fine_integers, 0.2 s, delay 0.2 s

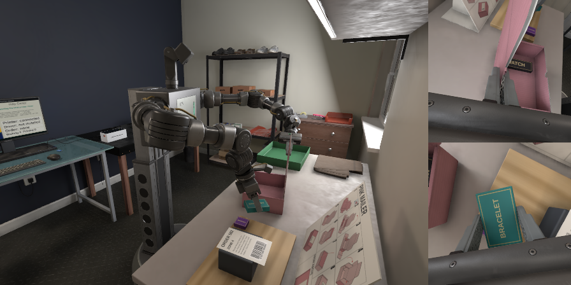R 554 -291 901, 31 17 -93, 46 -89 0, 54. L 653 107 979, 0 -82 -58, -100 0 1, 3. Base. Camera 641 -1008 1374, -32 90 -31, 94 34 0
55408,-29064,90146,-29176,-7185,-5338,5362,65309,10693,97876,16504,-16378,8442,256,0,0,0

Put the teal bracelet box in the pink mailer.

54576,-18160,90289,-30382,-2849,-5498,4983,65296,10739,97946,16470,-16351,8463,38,10,0,-5
